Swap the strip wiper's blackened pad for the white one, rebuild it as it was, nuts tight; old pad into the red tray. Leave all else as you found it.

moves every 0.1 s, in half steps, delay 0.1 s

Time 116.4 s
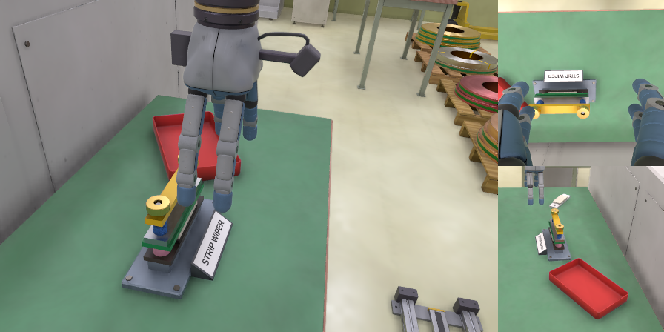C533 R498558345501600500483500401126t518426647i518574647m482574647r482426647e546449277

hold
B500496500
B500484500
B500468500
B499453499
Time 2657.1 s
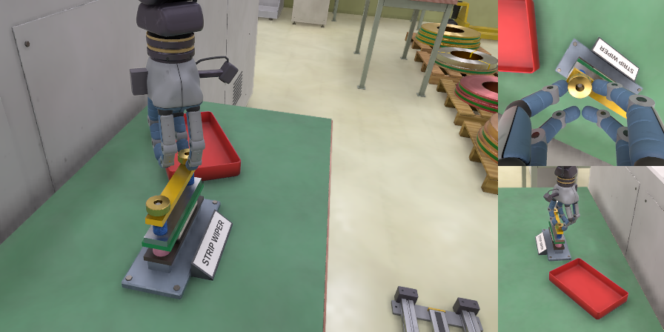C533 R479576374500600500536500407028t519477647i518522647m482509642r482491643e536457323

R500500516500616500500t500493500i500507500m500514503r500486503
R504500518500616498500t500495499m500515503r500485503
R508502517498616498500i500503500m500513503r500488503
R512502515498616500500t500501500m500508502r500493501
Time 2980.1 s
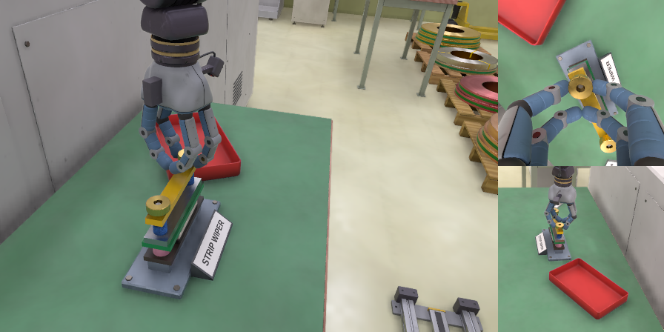C533 R481576372500600500586500448024t519480646i518520646m482508642r482494642e537456321

R508498497500450500500m500498500
R512498497500426500500t499511496i500485495m500499500r500501500
R516500498500402500500t499509497i500488496m500502500r500498501
R516500500500388500500t499508497i500490497m500503501r500496501
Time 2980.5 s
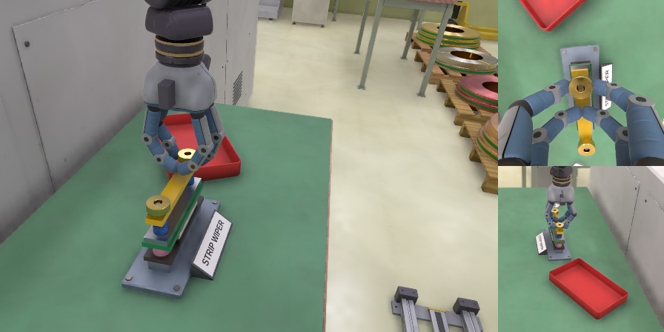C533 R483576372500600500600500494024t519480647i518520646m482508643r482494642e538455321

R518500502500382500500t499507498i500491498m500504502r500496502
R517498506502380502500t499506498m500504501r500496501
R513500511502380502500t499507498i500489497m500501501r500499501
R512500515502382500500
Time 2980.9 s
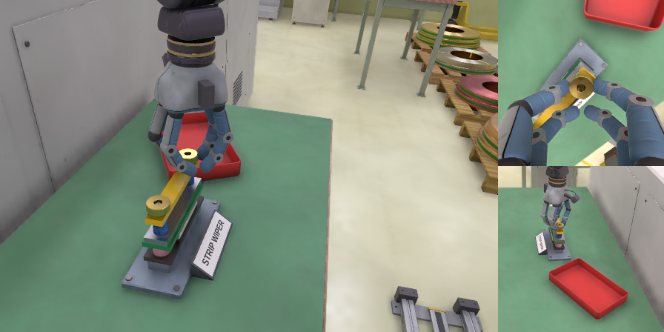C533 R486576372500600500579500562025t519480647i518521647m482512644r482490644e540455321

R508500517500382500500
R506500515500380500500
R502500518502380500500t500506498i500491497m500502500r500499500
R500500516502382500500t500505498i500492497m500503500r500497500
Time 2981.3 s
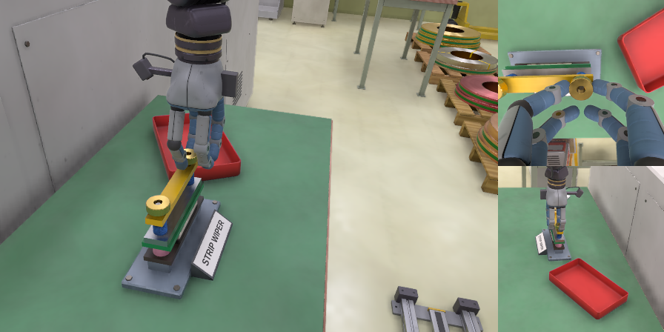C533 R487576375500600500508500600024t519480647i518521647m482511644r482490644e540455322

R498500516500382500500t500504499i500493498m500504501r500496501
R492500515500382500500r500497501
R490500515502380500500t499507498i500488496m500497499r500503499
R485500512502380500500t499510497i500485495m500493498r500507498
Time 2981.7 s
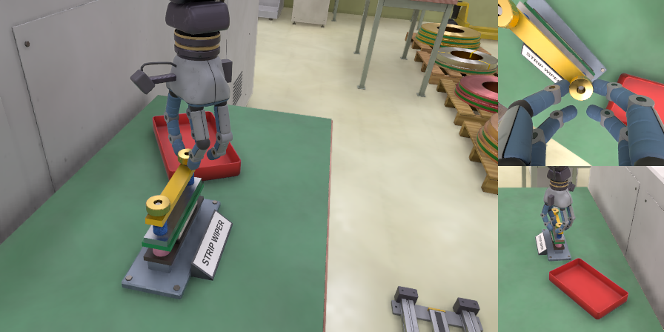C533 R486576379500600500425500566025t519480647i518521647m482515645r482487645e539457325

R483500508500380500500m500493497
R483498506500382500500i500487496m500497499r500503499
R482500500500382502500t500507498i500491498m500503501r500497501
R482498498502382502500t499506498i500492498m500505502r500495502
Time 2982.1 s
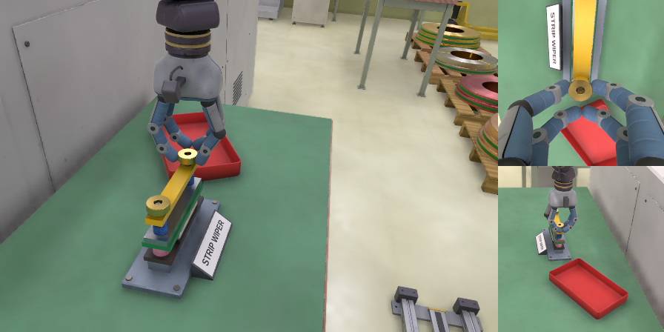C533 R483576379500600499401500490024t519480647i518520646m482509643r482492643e537458326

R482498498502380502500t499505498i500495498m500506502r500494502
R483500492502380500500t499504498i500495498m500506501r500495501
R485500490502382502500i501496499m500504501r500496501
R490500485502382500500t499506498i501492498m500500499r500500499
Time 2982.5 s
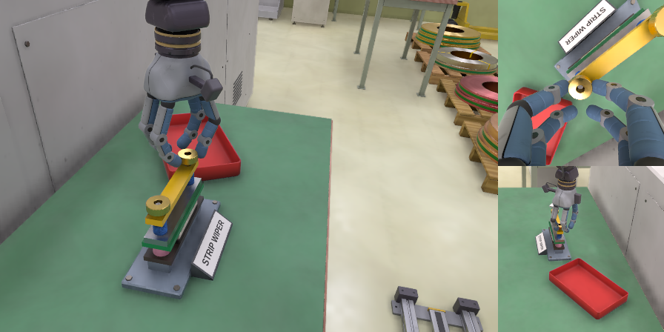C533 R480576378500600500440500420026t519478647i518520646m482516645r482486645e535458325

R492498483500382502500t499511497i501488496m500494498r500506498
R498500480500382500500t500513496i501483494m500489496r500511496
R502500482500382500500t500514495
R500500484502392500500
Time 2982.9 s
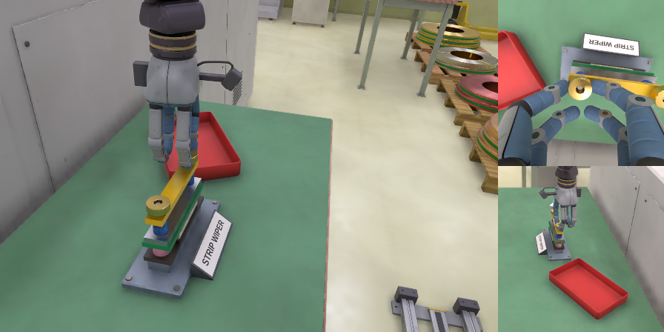C533 R479576376500600500508500400024t519479647i518519646m482509643r482493643e535458324

R503500488500414500500t499512496i501486495m500499500r500501500
R503500492500444500500t499510497i501488496m500501501r500499501
Rt499509497i501489496m500503501r500497501
Rt499508497i501491497m500504501r500496501
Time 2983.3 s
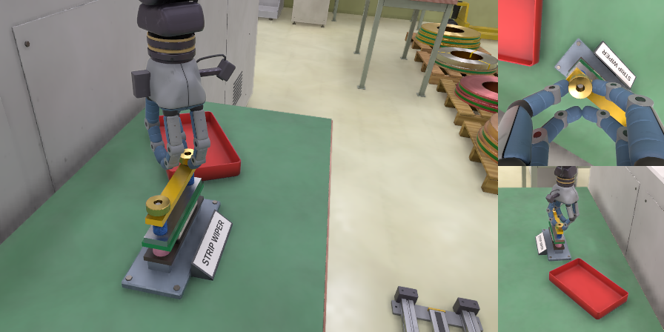C533 R480576373500600500558500418024t519480647i518520646m482509643r482493643e536457322

Rt499507498i501493498m500505502r500495502
Rt499506498i501493498
R500500500500502502500t500503499i500496499m500501500r500499500
R500500500500508502500t501500500i500499500m500497499r500503499
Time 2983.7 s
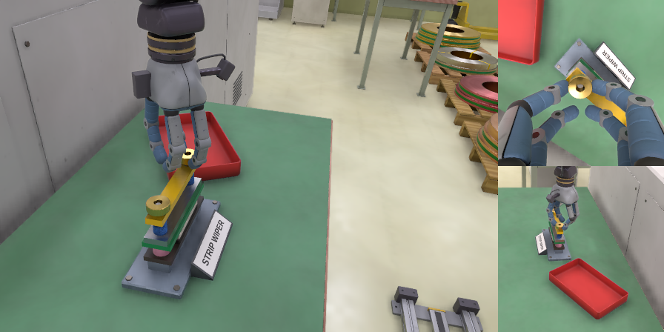C533 R480576373500600500557500418025t519479647i518520646m482513644r482489644e536457322

R498500502500520500500i500501500m500498499r500502499
R496500504500534500500t500500499
R497500508500558500500t500500499i500501500m500501500r500499500
R497500512498586500500t500499500i500501500m500502500r500498500
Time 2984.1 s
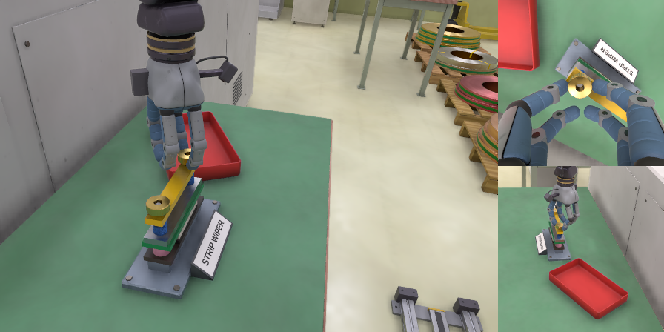C533 R479576374500600500536501407028t519477647i518522647m482511644r482491644e536457323

R498502516498606498500t500496500i500505500m500506500r500494500
R500500518498612498500t499492500i500508500m500512502r500486502
R504500518500614500500t499494500i500506500m500513503r500485503
R508500515500614500500t499498500i500503500m500511502r500488502
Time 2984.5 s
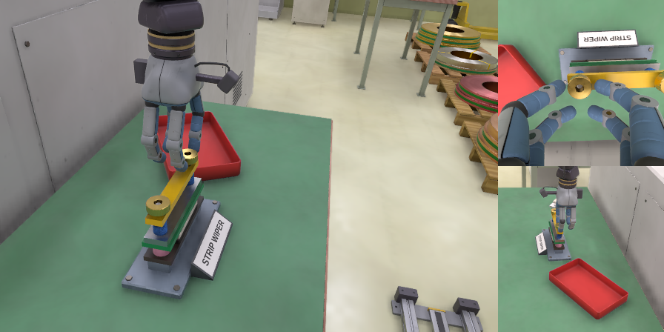C533 R479576378500600500462500408041t519471647i518528647m482521645r482480645e535458325

R512500513500614500500t500501500r500493501
R514500513498612500500
R515500508498612500500m500502501
R515502506498614500500r500499501
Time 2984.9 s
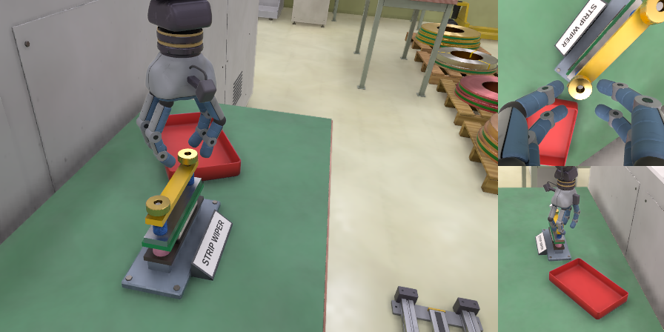C533 R482576380500600500407500463041t518471647i518528647m482527646r482473646e536458326

R516500502500614498500
R518500500500614498500r500499500
R517500494500612500500
R515500492498614500500
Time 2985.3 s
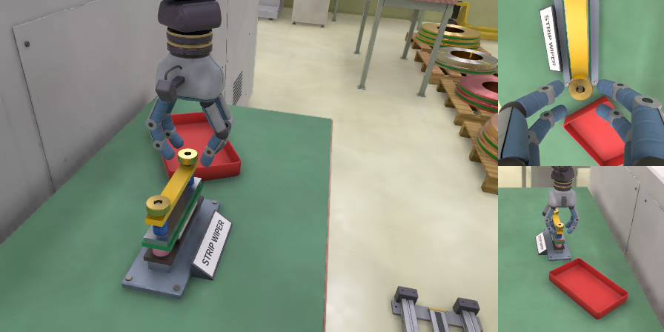C533 R485576380500600500408500540041t518471647i518528647m482528647r482472647e538457325

R513500488498614500500
R511500489500614500500
R507500489500588500500
R503500494500546500500
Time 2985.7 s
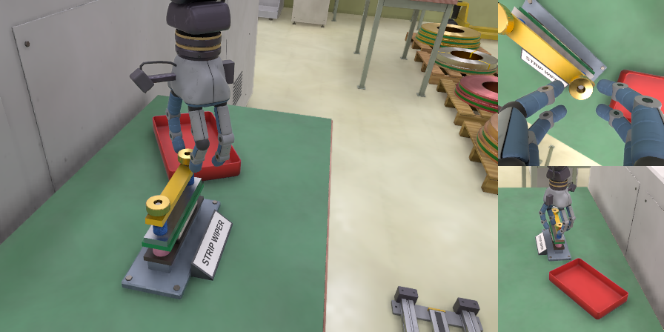C533 R487576378500600500455499589041t518471647i518528647m482528647r482472646e540456324

R502500498500514500500
hold
hold
Rt500504500i500496500m500496500r500503500
Rt500506500i500495500m500494500r500506500
